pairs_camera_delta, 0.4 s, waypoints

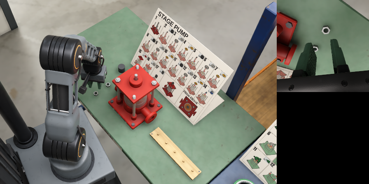R -180 -36 1389, -2 53 84, -99 -15 7, 29. Base. Camera 1254, 2 -53 -85

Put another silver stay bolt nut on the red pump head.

position x=-8 y=+40 z=+69 rotation rx=+0.5 ry=-14.8 rz=-23.1 | base forward=+0 left=+0 turn_left=+0.0
